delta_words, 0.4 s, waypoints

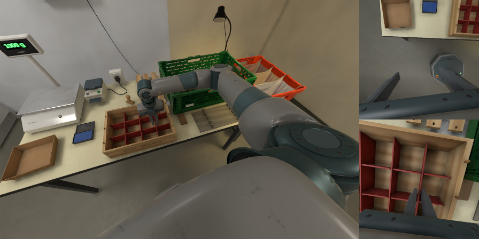R -150 612 420, 0 100 0, 96 0 30, 15. L -540 332 -29, 0 100 0, 88 0 48, 128. Base. Head -29 54. Camera 680, 0 81 59, 100 0 0

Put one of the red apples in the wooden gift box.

R up 158 tipaway 0 L right 0 B500500500
